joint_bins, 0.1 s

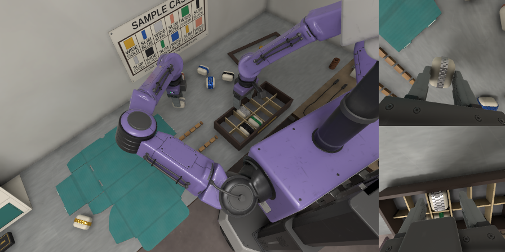R joints 155 -8 30 116 1 -45 37, 404 -55 87, 0 0 -100, 22 -98 1, 66. L joints 118 34 55 89 -41 -87 -58, 556 184 100, 1 0 -100, 79 -61 0, 43. Torso joints 655. Base. Camera -12 357 846, 48 -17 -86, -48 -87 -10

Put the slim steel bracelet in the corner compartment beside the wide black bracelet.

118 133 124 114 123 120 116 180 133 130 130 143 127 127 131 81 128 128 128 128
